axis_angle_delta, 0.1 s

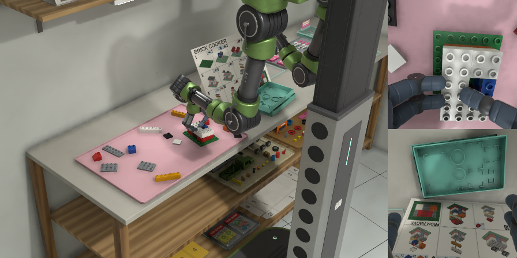R 462 -401 998, 0 0 -100, -9 100 0, 126, tips 0 -75 146, 12 74 147, -12 74 147. L 455 86 828, -3 -2 -100, -20 -98 2, 15, tips 0 17 128, 12 -15 130, -12 -15 129. Base. Camera -833 1528 2034, 57 -63 -53, -74 -68 1

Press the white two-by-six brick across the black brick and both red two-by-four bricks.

right position: 0.1 0.0 0.0; index: 0.0 0.0 0.0; middle: 0.0 0.0 0.0
left position: -0.3 0.2 -2.2; rotation: 0.59 0.81 0.07 0.6; gripper: 0.0; thumb: 0.0 -0.8 -0.4; index: 0.0 0.8 -0.3; middle: 0.0 0.6 -0.2
base: 0.0 0.0 0.0
